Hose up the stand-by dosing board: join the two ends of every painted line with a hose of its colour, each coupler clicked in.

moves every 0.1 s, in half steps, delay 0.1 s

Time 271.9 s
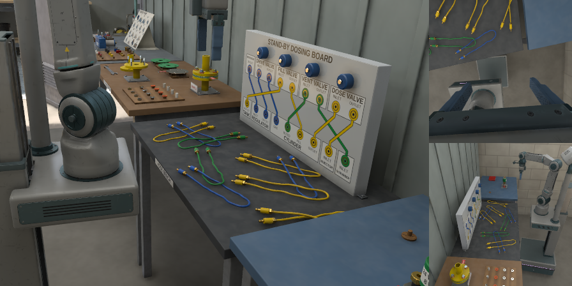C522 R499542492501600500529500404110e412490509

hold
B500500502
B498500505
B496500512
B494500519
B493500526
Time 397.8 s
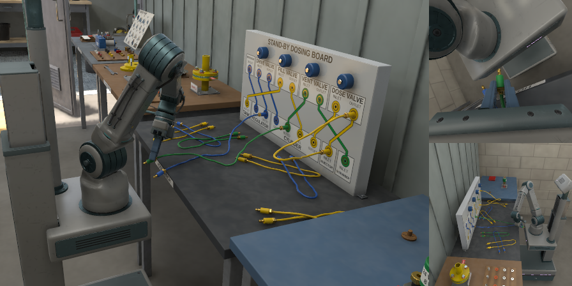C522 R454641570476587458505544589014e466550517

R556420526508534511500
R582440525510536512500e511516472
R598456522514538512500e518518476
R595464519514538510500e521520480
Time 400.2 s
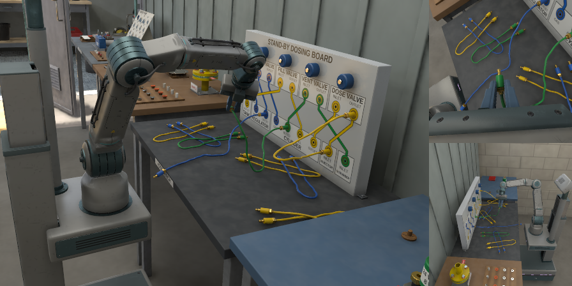C522 R520600575487583555599515501014e452550499

R553482512503542493500
R553482512505542493500
R556482514504542491500
R556484514502542491500
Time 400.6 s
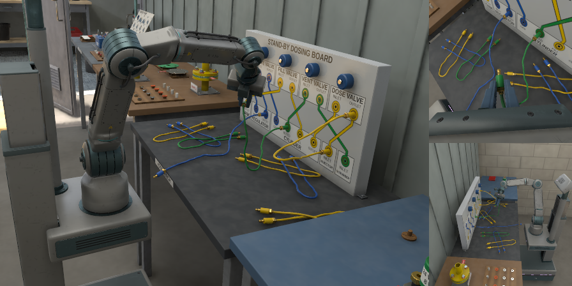C522 R530596577507581558595511472014e448546504

R556484518501540492500
R556486516501540492500
R558484516501542492500
R558486516501542492500
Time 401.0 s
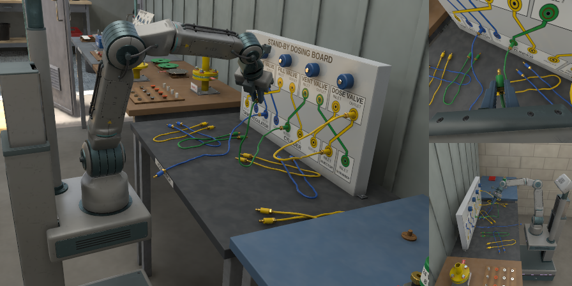C522 R542593580527580554584507447014e445542513

R558486518499542492500
R558486518499542492500
R561488521499542492500
R567492522499540492500
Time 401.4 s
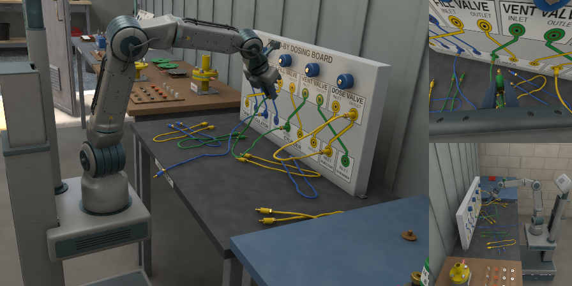C522 R555590584548578541563502422014e446540526

R574498527497540494500
R575502529497538496500
R551504523498526498500
hold
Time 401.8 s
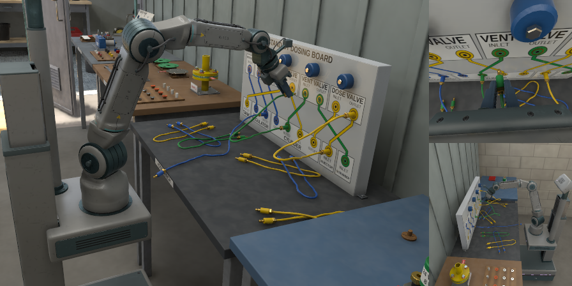C522 R569590590558577527542500409014e457543533

hold
R500500498
hold
hold
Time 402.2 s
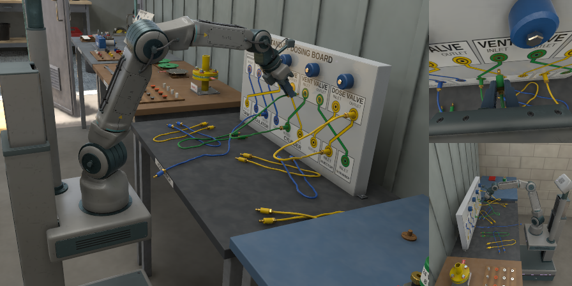C522 R569589589558577527542500409014e457543533

hold
R516500507500504502500
R531498513498506502500
R537500515
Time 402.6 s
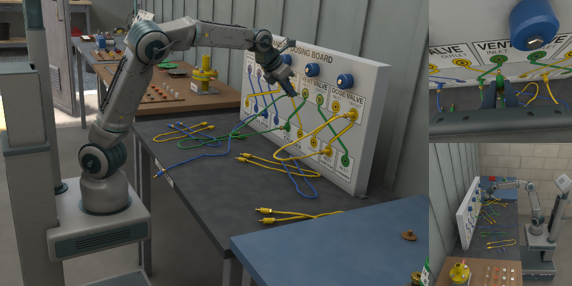C522 R572589591558577525540500408014e461544534

R531500513
R529498513502500498500
R529500515503500495500
R535500516503500493500
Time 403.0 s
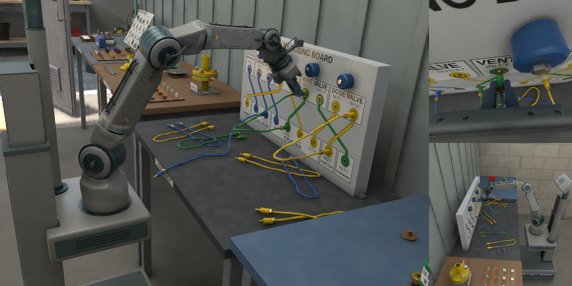C522 R577589593558578525539500408014e467547535

R538500517504500491500
R540500517
R527500511
R511500504503500495500
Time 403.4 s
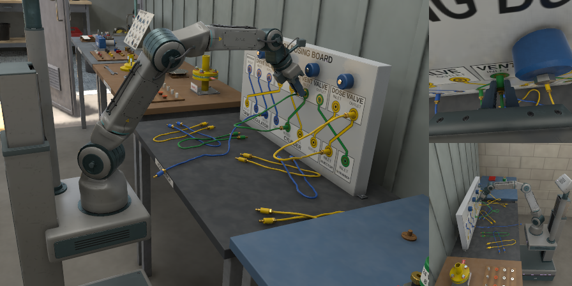C522 R578589593558578525539500408013e469549536

R495500497500500500500
hold
R500500498
hold
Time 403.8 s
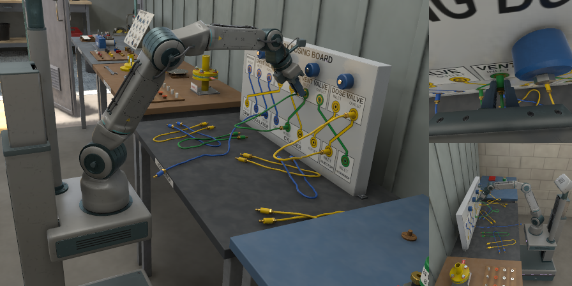C522 R578589593558577525539500408013e467548536

hold
R500502500500502500511
hold
hold
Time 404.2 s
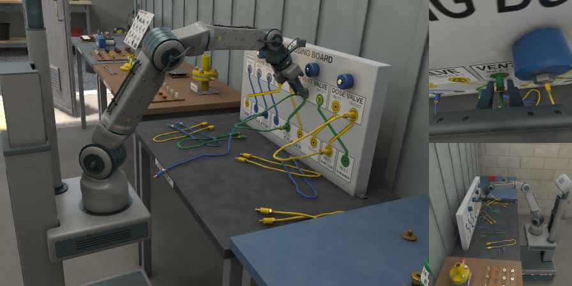C522 R578590593558577525539500408024e467548536

R500498500
R496494499
R474476491e477486488
R444456482
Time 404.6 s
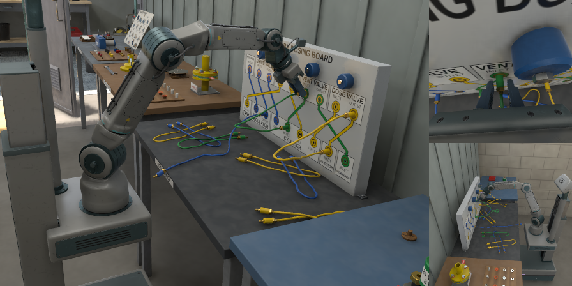C522 R577589593558577524539500408024e467548536

R417456489500498500500
R402474510500498502500
R398502533498498502500
R398520543498498502500
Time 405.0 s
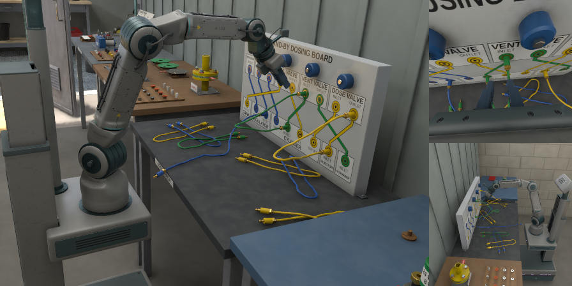C522 R561582593558578525539500408024e453541535

R398530554
R400532553500498502500
R402536555
R406544554498498502500
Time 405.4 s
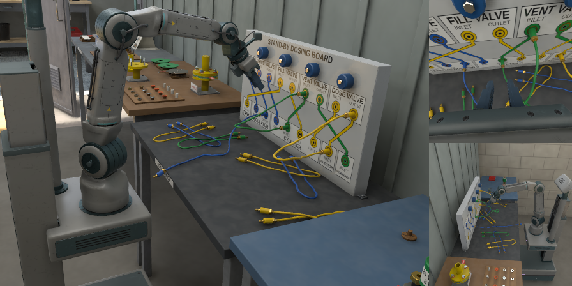C522 R541588603557578525541500409024e435536541

R413554555498496502500
R419564556
R433578553500498502500
R444588551498498502500
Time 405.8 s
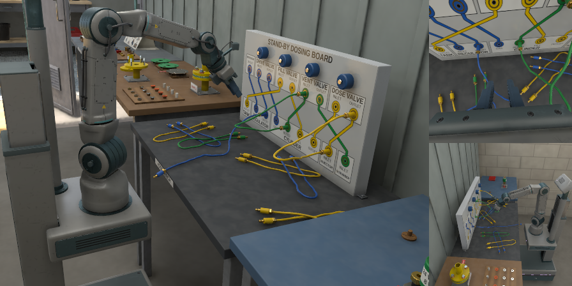C522 R523600615556579526542500409024e423536546

R460598546
R472602544500496502500
R482606544e614518489
R494604544500498502500e617526507
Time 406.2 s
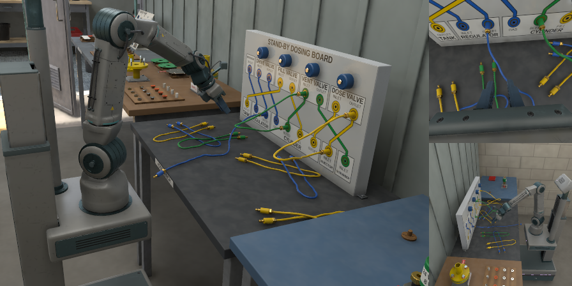C522 R516622625554580527544500410024e439537544

R516594542e614534524
R538580540500498500500
R559564534
R566550526
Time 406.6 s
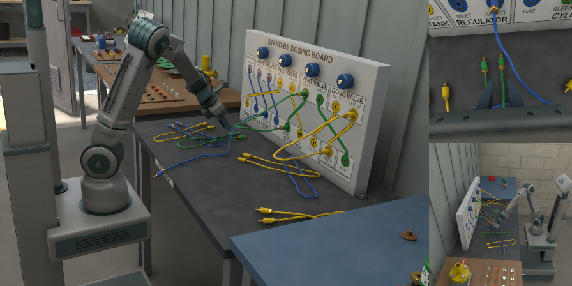C522 R520638632553580527545500411024e456543548

R545528514
R519510505
hold
hold
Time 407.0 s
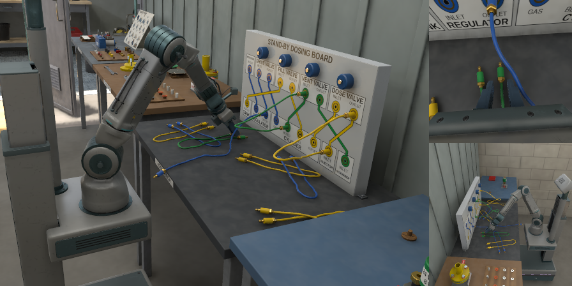C522 R527643635554580527545500411024e467548552

hold
R511502504
R522510508498500502500
R528522511
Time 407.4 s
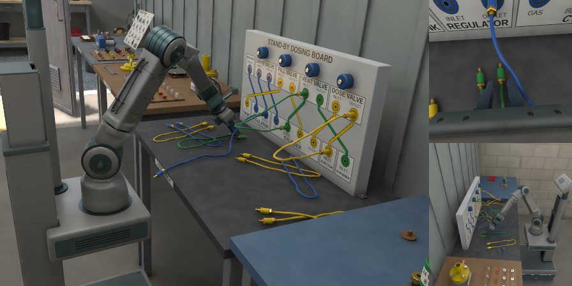C522 R530644636553580527545500411024e469549552

R527528511
R518524509
R511514504
R502504502
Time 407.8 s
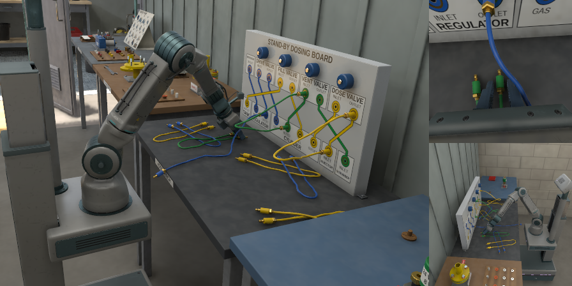C522 R534648638553581527545500411024e473552554

hold
hold
R500500500500500500475
hold
hold
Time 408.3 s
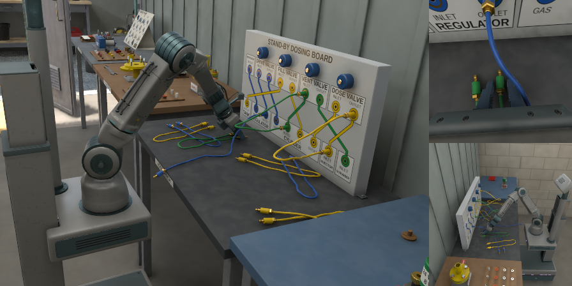C522 R534648638553581527545500411015e474553555

hold
R495496497
R471476487
R446452473e444460470
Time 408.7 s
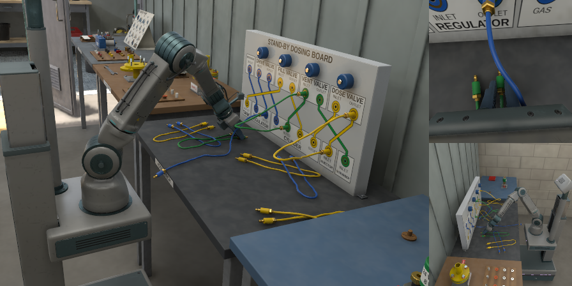C522 R533648638553581527545500411015e473553555

R433430468e422450462
R439422467e411452462
R450408471e404456463
R462396472500502500500e402462465
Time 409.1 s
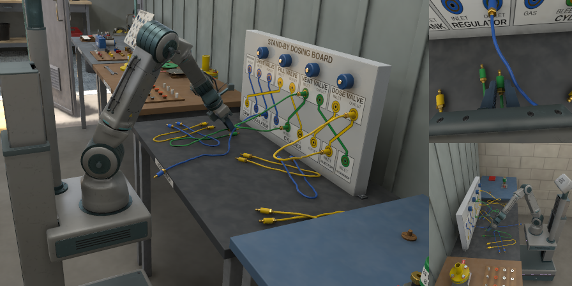C522 R522636632553580527545500411015e459544548

R473390476
R480388479
R482394481
R482400481e365490541
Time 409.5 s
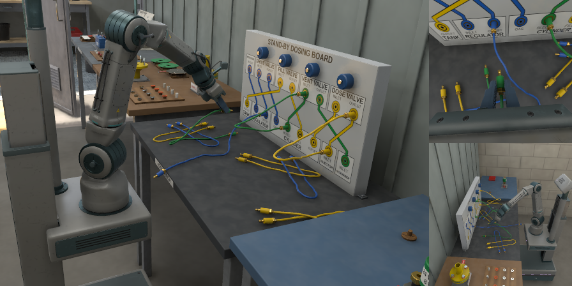C522 R516615627553580526544500410015e438537543

R483400477e376500543
R485392472502500500500
R492392457502500500500
R502398445
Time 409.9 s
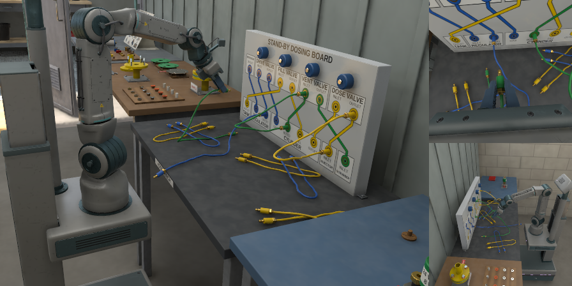C522 R512594622554580527544500410015e414536550

R510408433
R518418421
R524430412500502500500
R531440407
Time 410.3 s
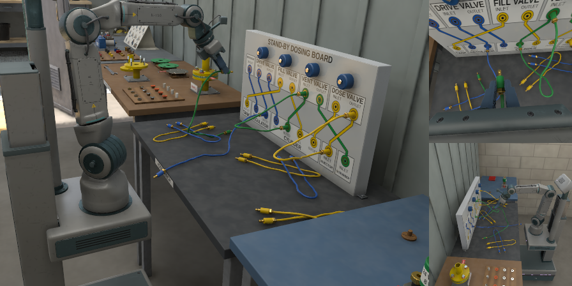C522 R513575610554580527544500410015e406537549

R539450401
R542460399500500498500
R544468396
R544472396
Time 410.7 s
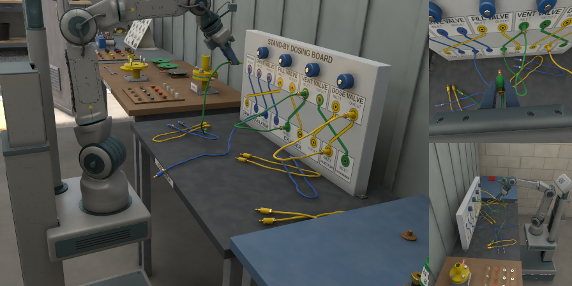C522 R520564590555579527544500410015e407537547

R547474394
R547476394502502500500
R546474396
R546474396
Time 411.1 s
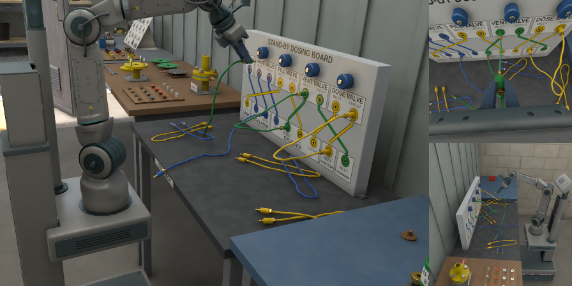C522 R529559569555579527544500410015e413536544

R547474394500500498500
R547476394
R548480396
R550486395
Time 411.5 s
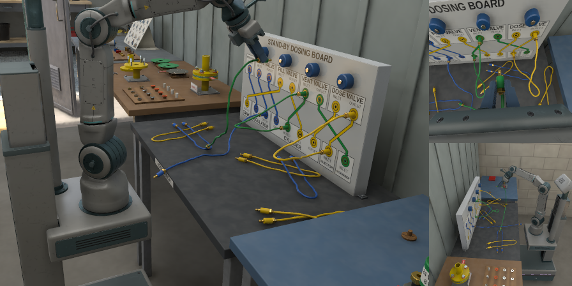C522 R538553548556578527544500410015e423535540

R552500397
R554512398500502498500
R556532406
R555548414
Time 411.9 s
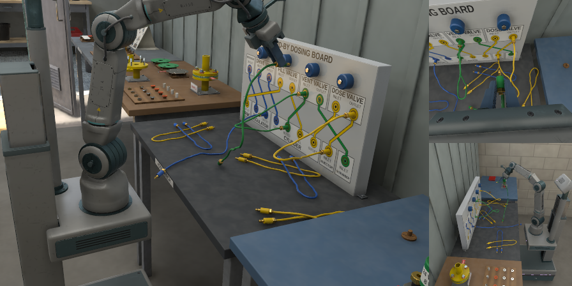C522 R550553524556578527543500410015e439537532

R552570427
R548586442502502498500e535512469
R543598459
R540604472
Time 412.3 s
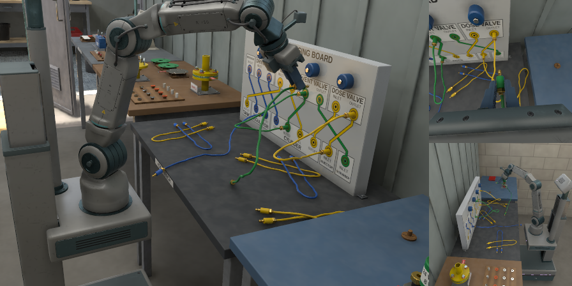C522 R559566512557578527543500410015e446540528

R538608487
R537610491
R536608499
R538608509
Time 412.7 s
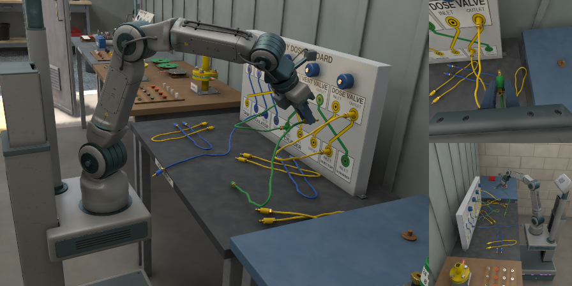C522 R567587507557577527542500409015e452542524

R539604525
R540600541500502498500
R537590558
R536578573
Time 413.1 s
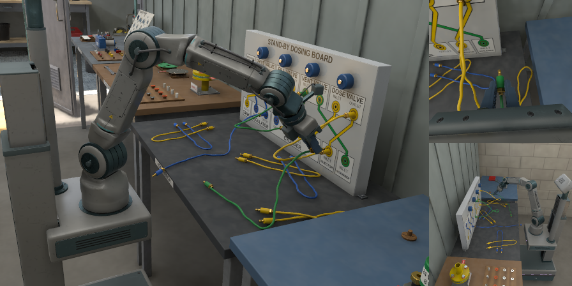C522 R575609511558577527542500409015e459545522

R539566580
R548558581502500500500
R560544570
R569530556
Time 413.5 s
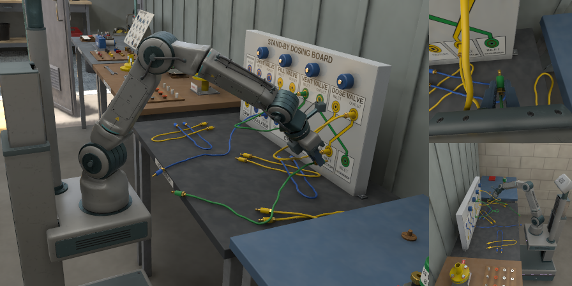C522 R585624528558577527542500409015e471551526

R554516537
R526506518
R505498503
hold
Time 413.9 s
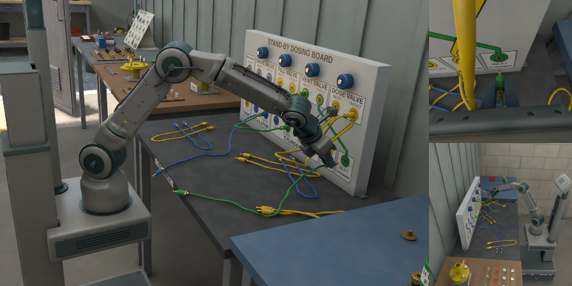C522 R594627535558577527542501409015e476554527

hold
hold
hold
hold
hold
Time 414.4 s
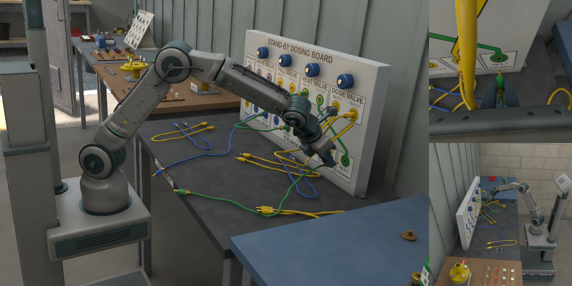C522 R594627535558576527542501409015e476554527

hold
hold
hold
hold
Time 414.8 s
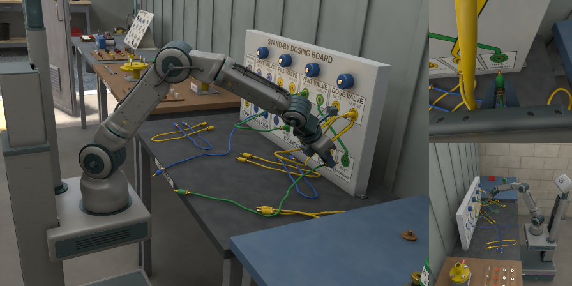C522 R594627535558576527542501409015e476554527

hold
R516498507
R531494513498502500500
R537496515
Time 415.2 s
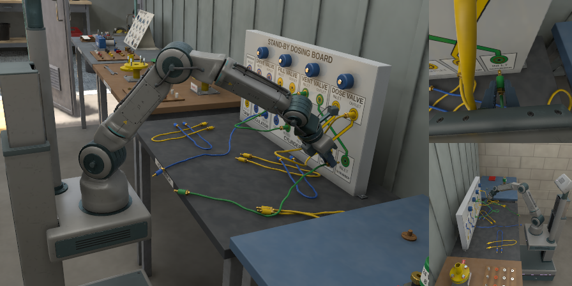C522 R595627535558576527542501409015e477555527

R531498515
R527500513502500498500
R529500515503500495500
R534500516503500493500
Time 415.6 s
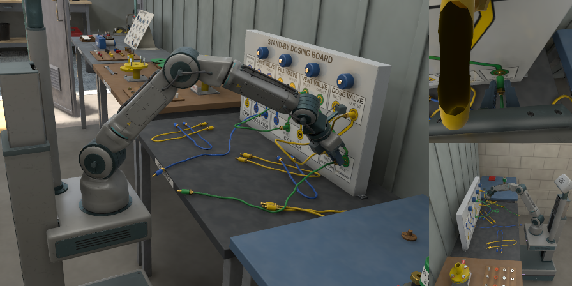C522 R601626538559576527541500409015e482558529

R536500518503500493500
R534500516503502493500
R527498513
R509500504499502496500
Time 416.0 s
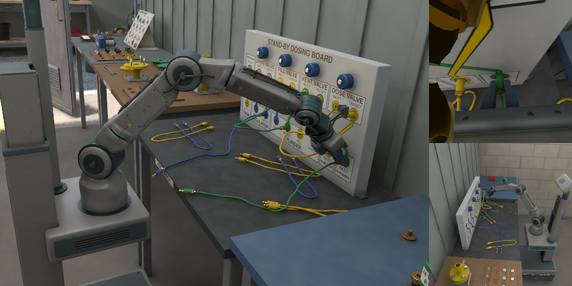C522 R603626539559576528541501409014e484560529

R493500497496500501500
R494500499496500503500
R496500503
R498500502
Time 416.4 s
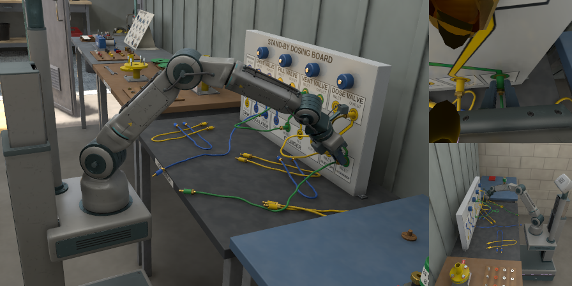C522 R603626539559576527541500409014e483559530

R500500502
hold
hold
hold
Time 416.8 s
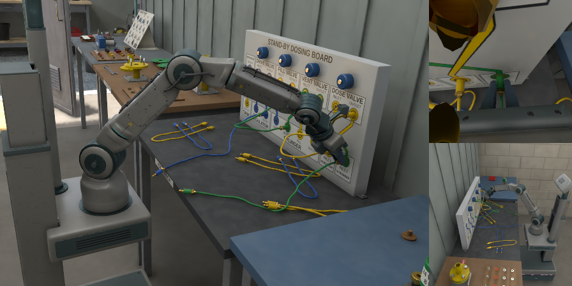C522 R603626539559576527541500409014e484559530

R498500500500500500511
hold
hold
R500502500498500502500
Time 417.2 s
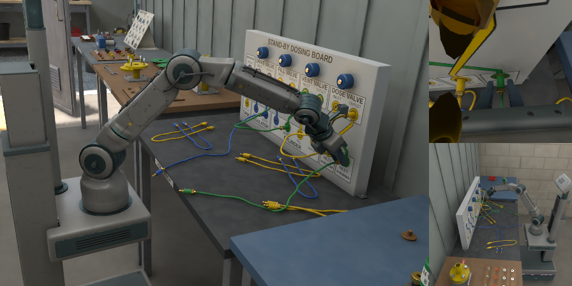C522 R602626539559576527541500409025e483559530

R496498499498502502500
R475476488498508500500
R451450475500516500500
R435430465498520500500
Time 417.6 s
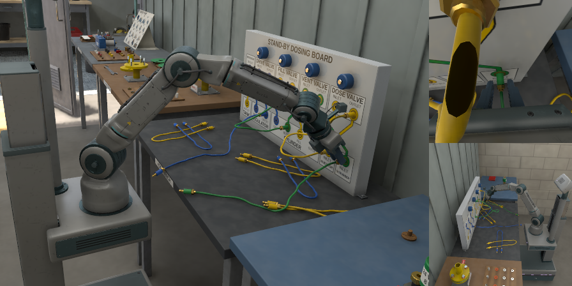C522 R600624537560576524538500408025e481558530

R432428464498522502500
R432426462497522505500
R429422456495520507500
R427418457495518507500
